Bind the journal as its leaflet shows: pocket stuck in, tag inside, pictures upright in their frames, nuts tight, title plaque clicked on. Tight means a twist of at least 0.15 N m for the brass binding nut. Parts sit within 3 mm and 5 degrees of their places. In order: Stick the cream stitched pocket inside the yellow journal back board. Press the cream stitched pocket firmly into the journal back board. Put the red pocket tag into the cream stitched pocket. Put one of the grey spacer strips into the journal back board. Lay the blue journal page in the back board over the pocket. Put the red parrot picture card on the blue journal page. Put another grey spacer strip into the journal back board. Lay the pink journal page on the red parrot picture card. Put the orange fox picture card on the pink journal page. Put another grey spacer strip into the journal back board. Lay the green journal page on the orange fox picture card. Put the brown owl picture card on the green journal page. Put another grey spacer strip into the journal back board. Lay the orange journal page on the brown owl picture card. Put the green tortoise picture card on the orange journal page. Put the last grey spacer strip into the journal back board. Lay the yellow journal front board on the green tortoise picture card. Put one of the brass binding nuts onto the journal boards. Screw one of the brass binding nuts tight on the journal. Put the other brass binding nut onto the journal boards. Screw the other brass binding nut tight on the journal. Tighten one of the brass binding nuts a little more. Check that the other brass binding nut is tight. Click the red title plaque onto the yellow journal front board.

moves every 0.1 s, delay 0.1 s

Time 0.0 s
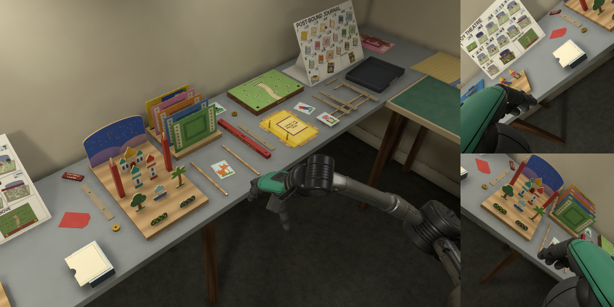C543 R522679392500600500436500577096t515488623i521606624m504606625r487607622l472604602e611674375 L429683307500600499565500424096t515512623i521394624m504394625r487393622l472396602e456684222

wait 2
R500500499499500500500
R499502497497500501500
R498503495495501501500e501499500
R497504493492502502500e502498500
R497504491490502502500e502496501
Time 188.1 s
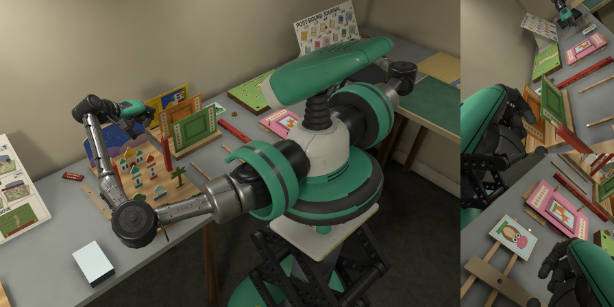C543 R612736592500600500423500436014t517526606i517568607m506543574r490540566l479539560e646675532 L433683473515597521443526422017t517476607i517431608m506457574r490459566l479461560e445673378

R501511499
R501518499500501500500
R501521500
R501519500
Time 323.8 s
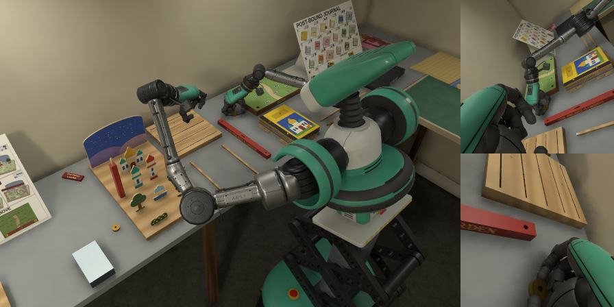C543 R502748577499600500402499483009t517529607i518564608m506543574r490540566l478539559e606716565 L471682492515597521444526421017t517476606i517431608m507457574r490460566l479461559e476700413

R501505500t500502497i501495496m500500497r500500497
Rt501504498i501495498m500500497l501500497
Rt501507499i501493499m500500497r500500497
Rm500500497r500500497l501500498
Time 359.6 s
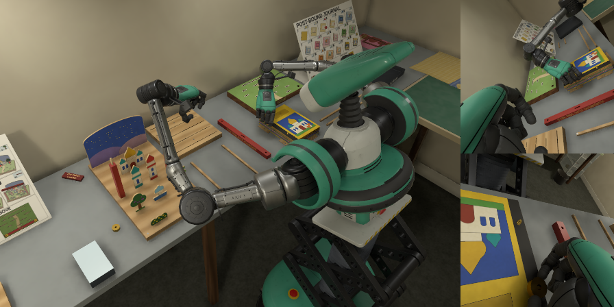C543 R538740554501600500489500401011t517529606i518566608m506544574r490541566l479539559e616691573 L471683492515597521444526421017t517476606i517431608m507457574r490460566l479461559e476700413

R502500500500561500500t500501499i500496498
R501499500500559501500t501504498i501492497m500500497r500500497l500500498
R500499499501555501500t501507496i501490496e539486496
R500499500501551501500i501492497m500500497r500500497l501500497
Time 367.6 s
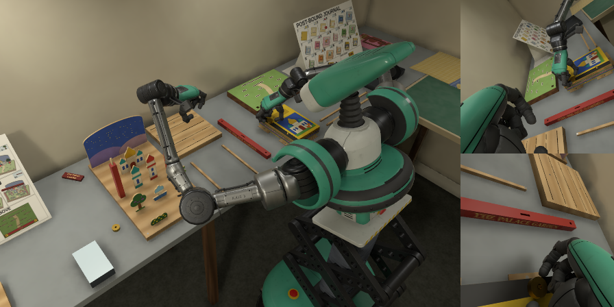C543 R539740555502600501401502485020t517522607i517571608m507543572r490540564l479539557e644685573 L471682492515597521444526421017t517476606i517431608m507457574r490460566l479461559e476700413

R499499500498449501500
R499499499498444501500
R499499499499439501500
R499499499499437501500
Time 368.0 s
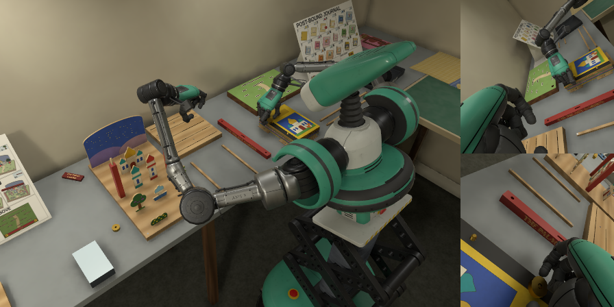C543 R539740555501600500436501423020t517523607i517571608m507544574r490540565l479539559e634692574 L471682492515597521444525421017t517476606i517431608m507457574r490460566l479461559e476700413

R499499499499441500500e445498494
R499499498499452500500
R499498499500466500500e468493493
R500499500500482500500
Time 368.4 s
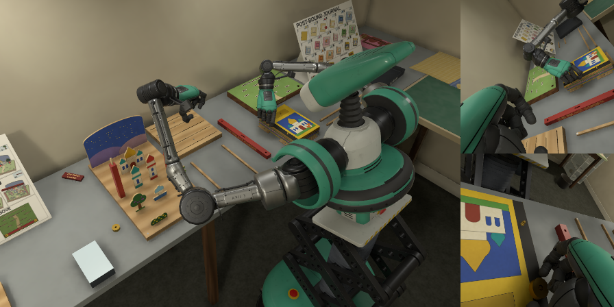C543 R538740554500600499510499401020t517523607i517571608m507544574r490540566l479539559e614693573 L471683492515597521444525421017t517476606i517431608m507457574r490460566l479461559e476700413

hold
R500500500
hold
Rt500502500i500498500
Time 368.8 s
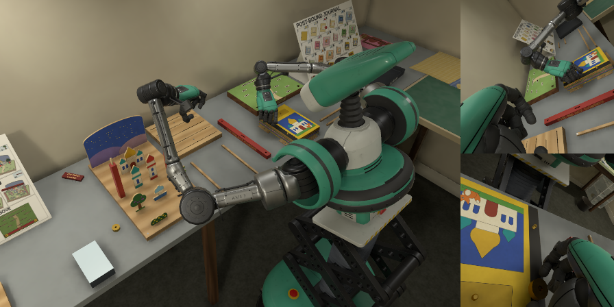C543 R538739554500600499526499403020t517523607i517571608m507544574r490540566l479539559e610693571 L471682492515597521444525421017t517476606i517431608m507457574r490460566l479461559e476700413

Rt501505500i501495500
R500499500i501495500
Ri500495500
R500500500t500502500i500497500
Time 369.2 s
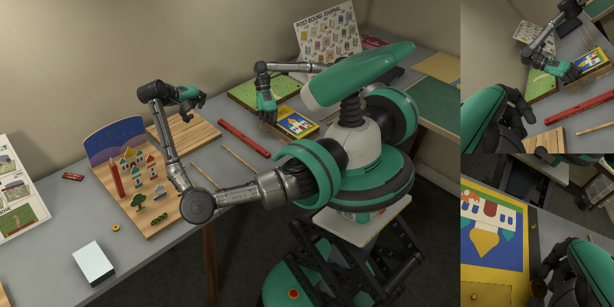C543 R538739554500600499525499403013t518527607i517567608m507544574r490540566l479539559e610693571 L471682492515597521444526421017t517476606i517431608m507457574r490460566l479461559e476700413

R500500500500507500500i500500499
R500500501500516500500t500502500
R500500501501533500500t500503500e529499507
R501500501501549500500t500501500
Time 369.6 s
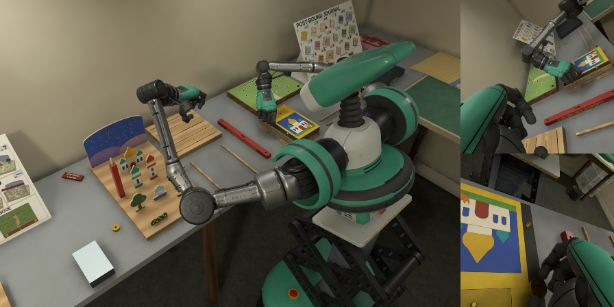C543 R538739554500600500511500401011t518529607i517567607m507544574r490540566l479539559e612693572 L471682492515597521444526421017t517476606i517431608m507457574r490460566l479461559e476700413

R501500501500560500500t500501499i501497499m500500499e555496507
R501500500500563500500t500504497i501493498m500500497r500500497l500500498
R500499500500560501500t501507497i502491497l501500497
R500499501500555501500i501492497m500500497r500500497e541488497
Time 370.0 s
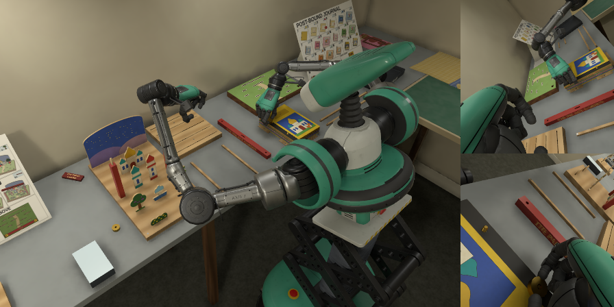C543 R538740554502600500435501424009t517530606i518565607m507544572r490540564l479539558e631691575 L471682492515597521444526421017t517476606i517431608m507457574r490460566l479461559e476700413

R501499501500552501500t501507497i501492497m500500497r500500497l501501497
R501499500500549501500t501508497m500500497r500500497
R500499500500547501500m500500497r500500497l500500498
R500499500500548500500m500500497r500500497l500500498
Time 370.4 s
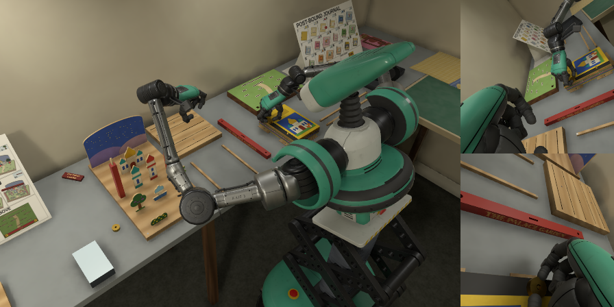C543 R539740555501600500401501485009t518530606i518564607m507544568r490540560l479540555e644687573 L471682492515597521444526421017t517476606i517431608m507457574r490460566l479461559e476700413

R500499500501550500500
R500499501501553500500m500500497r500501498l500501498
R500499501501558500500
R500499501501557500500
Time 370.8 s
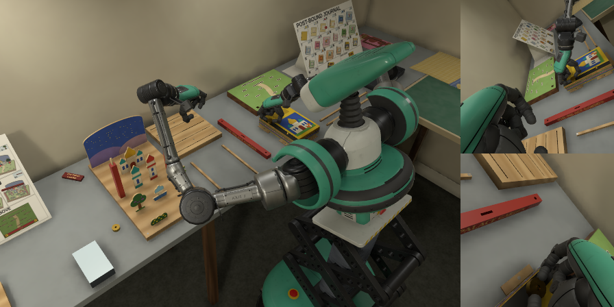C543 R539740554500600499415501553009t518530606i518564607m507544565r491541558l479540553e641685574 L471682492515597521444525421017t517476606i517431608m507457574r490460566l479461559e476700414

R499499501501549500500m500501498r499501499l500501499e454495500
R499499501501535500500
R499499501501518499500
Rr500501499l500501499
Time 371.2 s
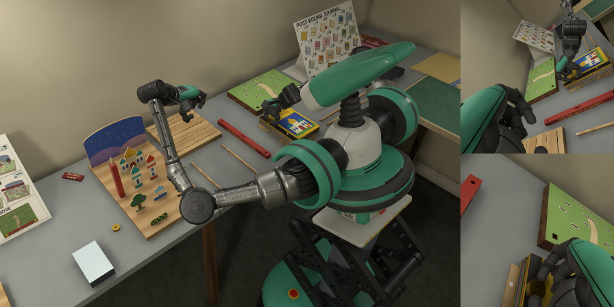C543 R539740554499600500460500591010t517529607i518563607m507545563r490542557l478541552e625683574 L471682492515597521444526421017t517476606i517431608m507457574r490460566l479461559e476700413

R499499502500501499500
hold
Rt502507497i501495498r500501500
Rt501503499i500498499
R499498501t500499500i500501500r500499500
R499498501r500499500
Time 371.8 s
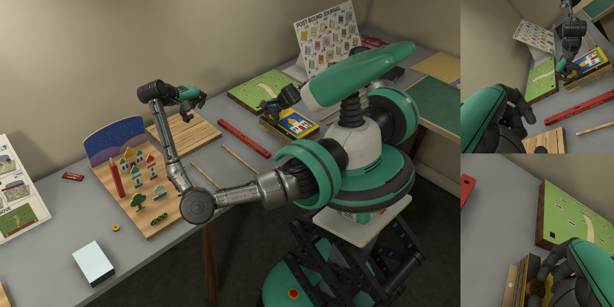C543 R539739554499600500461500592010t517529607i518563607m507545562r490543556l478542551e623683574 L471682492515597521444526421017t517476606i517431608m507457574r490460566l479461559e476700413

R499498501t500498499i500503500
R500495501t500498500i500503500
R500490500t499496500i499505500m500500501r500500501l500500501
R501488500t500495500i499506500m500499505r500500503l501498503
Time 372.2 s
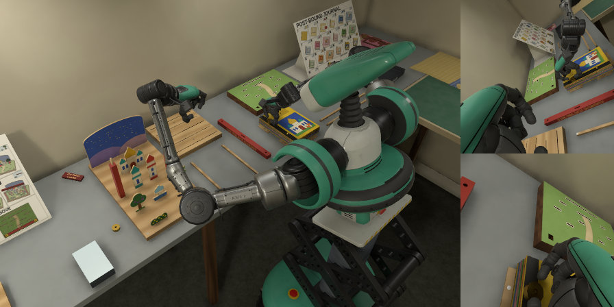C543 R539738555500600500461500592013t517527607i518566607m507545562r490542556l478542551e623683574 L471682492515597521444526421017t517476606i517431608m507457574r490460566l479461559e476700413

R500489500m500498507r500499504l501497504
R501493500m500498508r500499507l500499503
Rm500500506r500499505l500499502
Rm500501504r500499504l500500502
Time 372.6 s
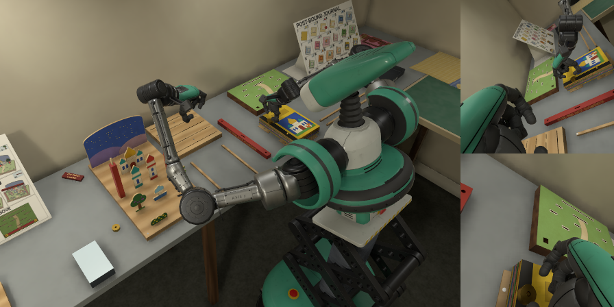C543 R539734555500600500461500592020t516522607i517572607m507543571r490541562l478540555e623681574 L471682492515597521444526421017t517476606i517431608m507457574r490460566l479461559e476700413

Rr500500502
Rr500500502l500500502
R500503500500498500500t500501499i500499500m500500501l501499503
R500513500500492500500
R500519500500481500500t500501500l500500502
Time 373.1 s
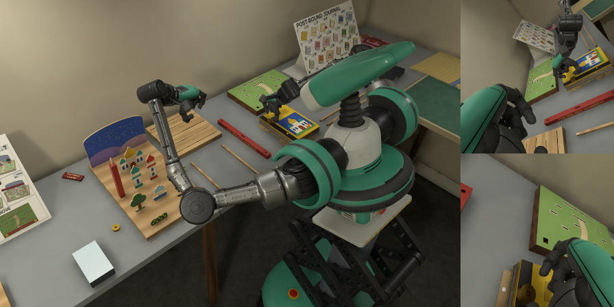C543 R539734555500600500461500592021t517522607i517571607m507544574r490540565l478539558e623682574 L471682492515597521444526421017t517476606i517431608m507457574r490460566l479461559e476700413

R500514500499464500500e535506502
R500504500499450500500e547504500
R501499499499444500500e545503497
R500498499499444501500
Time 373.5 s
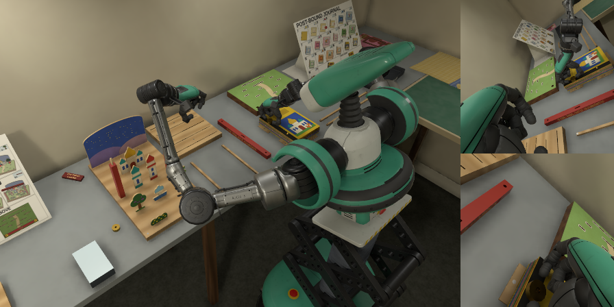C543 R539740555501600499425501566019t517523607i517571607m507544574r490540566l478539560e635684574 L471683492515597521444526421017t517476606i517431608m507457574r490460566l479461559e476700413

R500499500499448502500
R499499501499451502500
R499499501499452501500
R499498500499452501500
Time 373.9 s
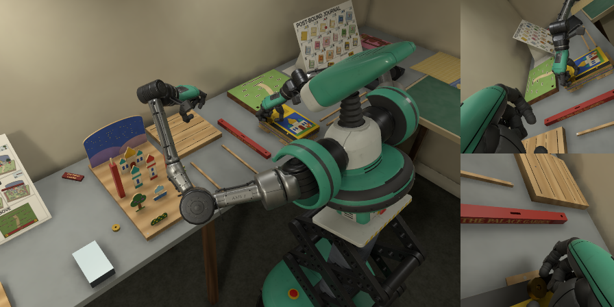C543 R539740554501600500400501499019t517523607i517571607m507544574r490540566l478539560e645687573 L471682492515597521444526421017t517476606i517431608m507457574r490460566l479461559e476700413

R500499499499456501500e484507503
R499499499499462501500
R499499500499473501500
R500499499499486500500
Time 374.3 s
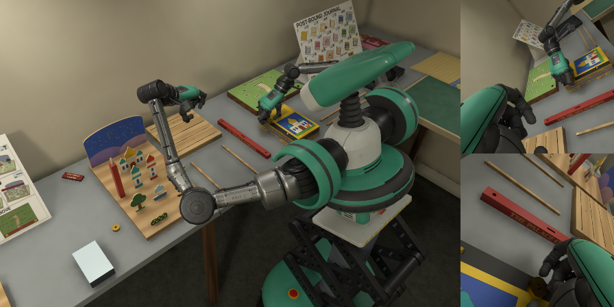C543 R538740555500600500419500442019t517523607i517571607m507544574r490540566l478539560e639690574 L471683492515597521444525421017t517476606i517431608m507457574r490460566l479461559e476700413

hold
hold
hold
R500499500t500502500i500498501
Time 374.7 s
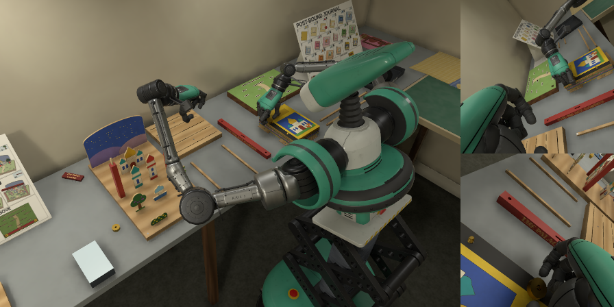C543 R538739554500600500427500432019t517523607i517571607m507544574r490540566l478539560e637691574 L471682492515597521444526421017t517476606i517431608m507457574r490460566l479461559e476700413

R501499499t501504500i501495501
Rt501504500
R501500500500502500500t501504500i501495500
R500500500500508500500
R500500500500517500500t500502500i500500499
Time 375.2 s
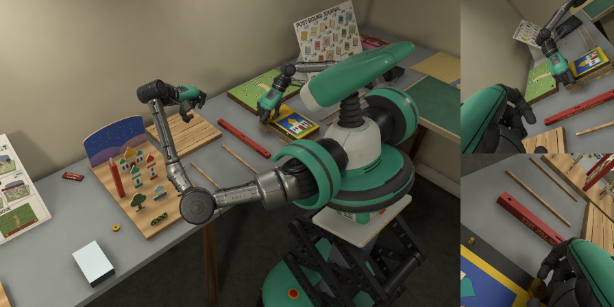C543 R538739554500600500426500433013t518527607i518566608m507544574r490540566l478539560e637691574 L471682492515597521444526421017t517476606i517431608m507457574r490460566l479461559e476700413

R501500501501530500500t500502500
R501500501501541500500t500502500e519487496
R501500500500546500500t500503500
R501499499500547500500t500501499i500497499
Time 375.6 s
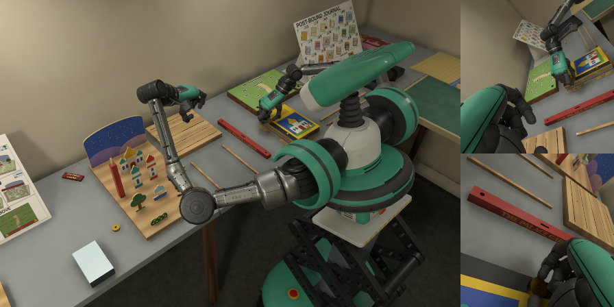C543 R539740555501600500406501465010t518530607i518566608m507544574r490540566l478539560e643688573 L471683492515597521444526421017t517476606i517431608m507457574r490460566l479461559e476700413

R501500499500548500500t501504497i501493497m500500497r500500497l501500497e499501501
R500499500501551500500t501507496i501490496
R500500500501553500500m500500497r500500497
R500498500501555500500m500500497r500500497l501501497
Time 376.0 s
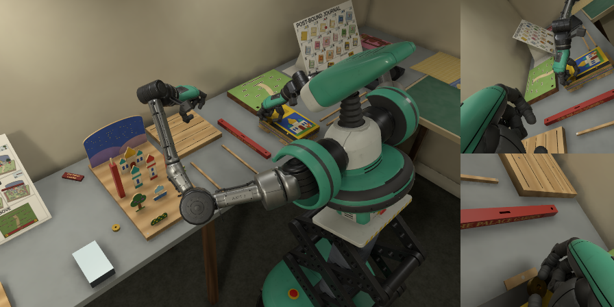C543 R539740554501600499405501531009t517530605i518565607m507544572r490540563l479539557e643687573 L471683492515597521444525421017t517476606i517431608m507457574r490460566l479461559e476700413

R500499500501553500500t501508497m500500497e454495502
R500499500501545500500i501493497m500500497r500500497e456492499
R500499500501533499500i501492497m500500497r500500497l500500498
R500499500501518499500e479494498
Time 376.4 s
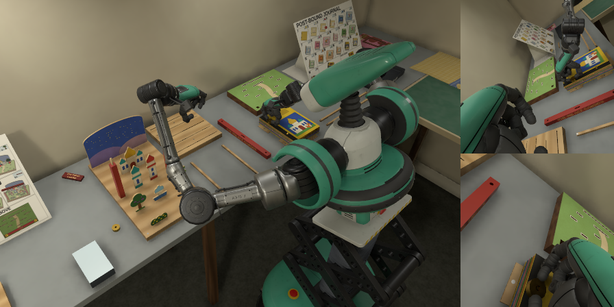C543 R539740554499600499448501585009t517530606i518564607m507544568r491540560l479540555e628685574 L471682492515597521444525421017t517476606i517431608m507457574r490460566l479461559e476700413

Rt502509496m500500497r499501498l500500498
hold
Rm500500497r500501498l500501499
Rt502508497i501493497m500501498r500501499
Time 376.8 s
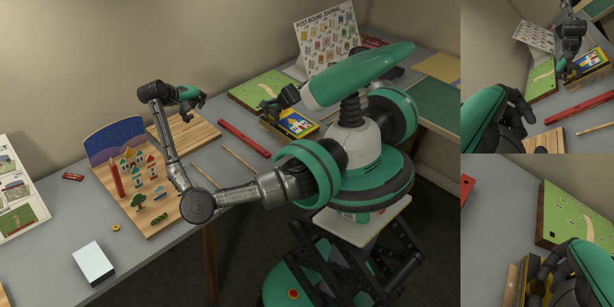C543 R539739554499600500462500592009t516530606i518564608m507544565r490541558l479540552e623683574 L471683492515597521444525421017t517476606i517431608m507457574r490460566l479461559e476700413

R500499501t501504499i501497499m500501500
Rt500499500i500501500m500500502r500499501l500499501
R500498501r500499501
R500498500t500498500i500503500
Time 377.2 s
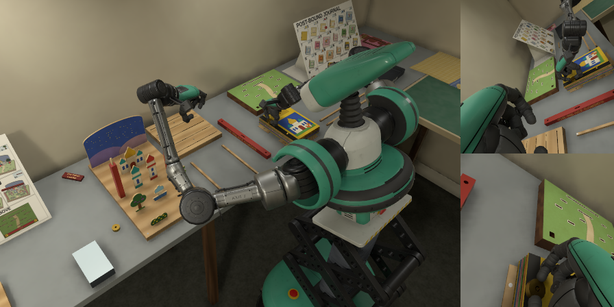C543 R539739554500600500462500592010t516529607i518563608m507545564r490541557l479541552e623683574 L471682492515597521444526421017t517476606i517431608m507457574r490460566l479461559e476700413

R500495500t500497500i500503500
R500491500t499496500i499504500
R501488500t500495500i499505500m500499504r500500502l500500502
R501488499m500500506r500501504
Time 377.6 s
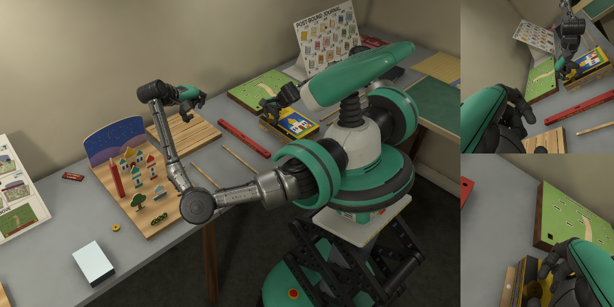C543 R539737554500600500462500592015t516526607i518567608m507544565r490540558l478540553e623683574 L471683492515597521444526421017t517476606i517431608m507457574r490460566l479461559e476700413

R501492499m500500506r500501504l501499505
R500496500i500501500m500500505r500500503
Rl501500504
Rr500500502l500500502
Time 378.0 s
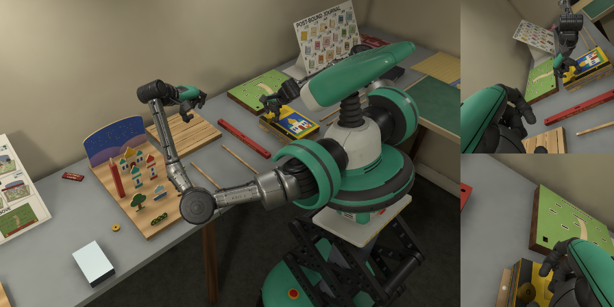C543 R539734554500600500462500592020t516522607i517571608m507544572r490541562l479539557e623681574 L471682492515597521444526421017t517476606i517431608m507457574r490460566l479461559e476700413

hold
R500503500500498500500r500500502
R500513500500492500500
R500519500500482500500
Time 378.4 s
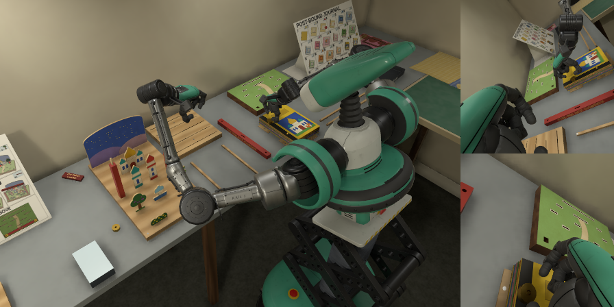C543 R539735554500600500460500592020t516522607i517571608m507543574r490541565l479539559e623681574 L471682492515597521444526421017t517476606i517431608m507457574r490460566l479461559e476700413

R501514500499465500500r500500501e533506501
R500505500499451500500e546504500
R501500500500445501500e547504497
R500499500500445501500
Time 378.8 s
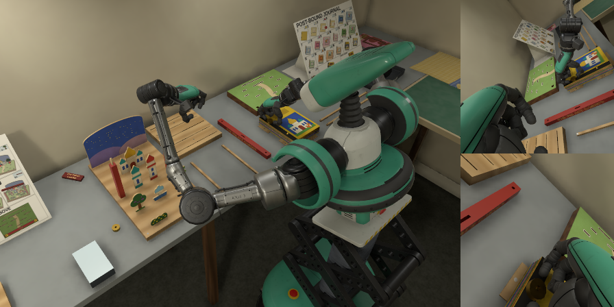C543 R539740554501600499420501559020t516522607i517571608m507543574r490541566l479539559e635684574 L471682492515597521444526421017t517476606i517431608m507457574r490460566l479461559e476700413

R500498500499448501500
R499499500499450501500
R499499500499452501500
R499499500498452501500
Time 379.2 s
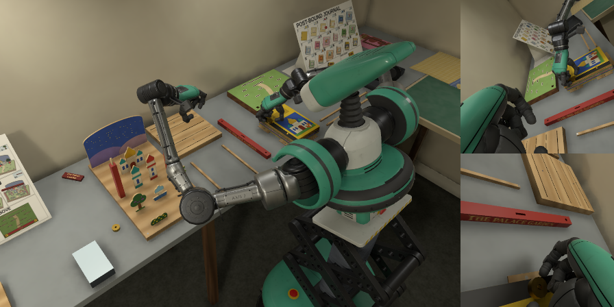C543 R539740554501600501400501492020t516522607i517571608m507543574r490541566l479539559e645686573 L471682492515597521444526421017t517476606i517431608m507457574r490460566l479461559e476700413

R500499499498455501500
R500499499498461501500e481506503
R500499499499472501500
R499498500500485500500
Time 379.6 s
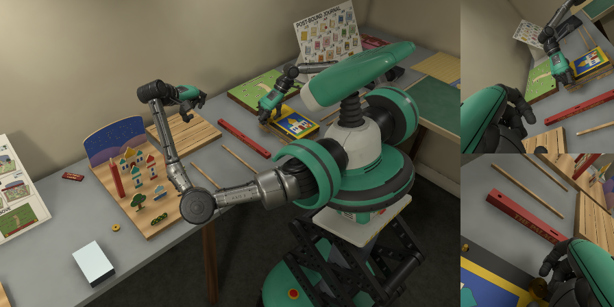C543 R539740554500600500418500442020t516522607i517571608m507543574r490541566l479539559e640690574 L471682492515597521444525421017t517476606i517431608m507457574r490460566l479461559e476700413

hold
hold
hold
Rt501503500i500498500
R501499499t501505500i500495500
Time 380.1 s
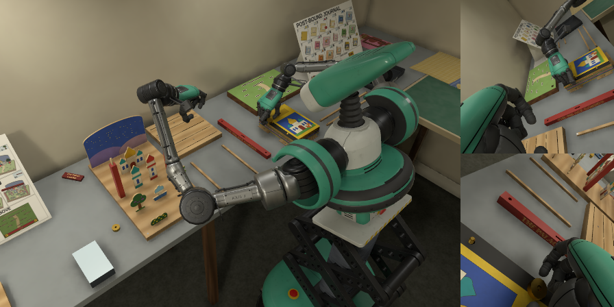C543 R538739554500600500427500432020t516522607i517571608m507543574r490541566l479539559e637690574 L471682492515597521444526421017t517476606i517431608m507457574r490460566l479461559e476700413

R501500499
R501500500500502500500i501495500
R500500500500508500500t500502500i501495500
R500500500500517500500i500500499
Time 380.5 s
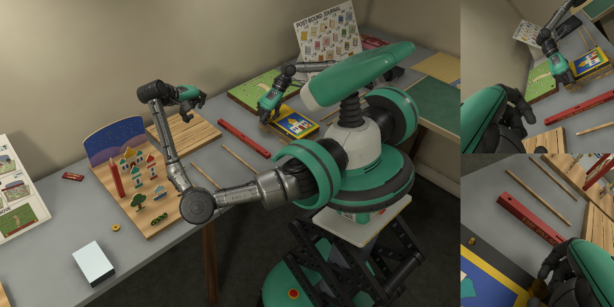C543 R539739554500600500425500434013t517527607i517566608m507543574r490541566l479539559e637690574 L471682492515597521444526421017t517476606i517431608m507457574r490460566l479461559e476700413

R501500501500530500500t500502500i499501500
R501500501501541500500t500503500
R501500500501546500500t500504499e516487497
R501499499500547500500t500501499i500497499
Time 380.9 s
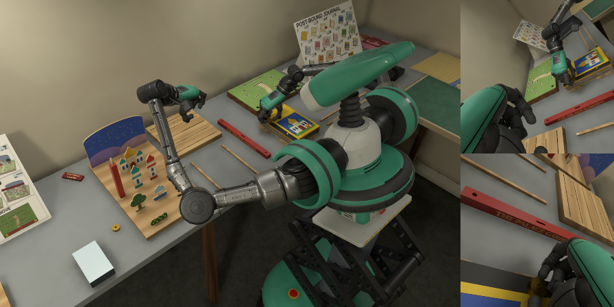C543 R539740554501600500404501473010t517530607i517567608m507543574r490541566l479539559e643688574 L471682492515597521444526421017t517476606i517431608m507457574r490460566l479461559e476700413

R500499499500548501500t501504497i501493497m500500497r500500497l500501498e499499500
R500499500501551500500t501506497i502490496l501500497
R500499500501553500500m500500497l501500497
R500499500501555500500t501507497m500500497r500500497l501501498
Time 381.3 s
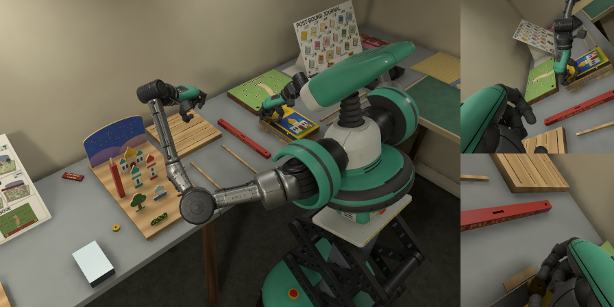C543 R539740554501600499408501540009t517530606i518565607m507543571r491541563l479539557e643686573 L471682492515597521444526421017t517476606i517431608m507457574r490460566l479461559e476700413

R500499499501553500500t502508497i501492497m500500497l500500498
R501499499501545500500m500500497r499500497l500500498e456492499
R501499500501533500500m500500497r499500497l500500498
R501499500501518499500
